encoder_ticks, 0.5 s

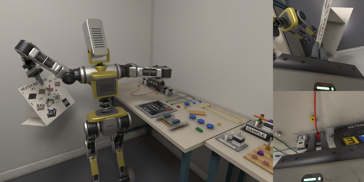R joints 91 129 -97 118 -110 81 -105, 162 -598 57, 2 -28 -96, 99 10 -1, 15. L joints 11 134 -28 107 -33 96 138, 219 420 220, -39 -33 -86, 44 75 -49, 3. Torso joints 336. Base. Camera -1192 245 573, 87 -38 -32, -40 -92 0
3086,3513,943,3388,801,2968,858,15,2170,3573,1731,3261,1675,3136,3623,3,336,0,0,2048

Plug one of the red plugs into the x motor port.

3084,3512,941,3385,788,2959,861,0,2169,3572,1733,3259,1677,3139,3623,0,336,0,0,2048
